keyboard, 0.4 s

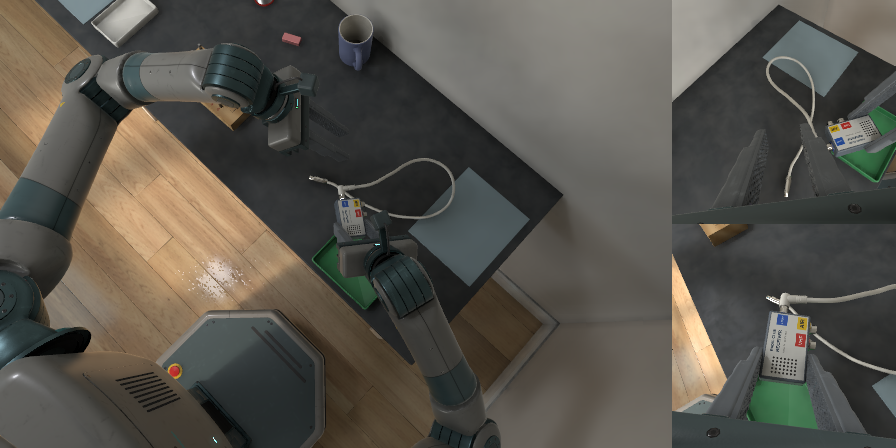R 30 888 197, -25 82 52, 97 20 15, 49. L 5 789 335, 58 81 -4, 1 -6 -100, 38. Camera 1015, 0 97 23, 100 0 0

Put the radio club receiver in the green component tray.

R> d11 f10 s35 i4 q14 l6 x11 L> a2 r7 w3
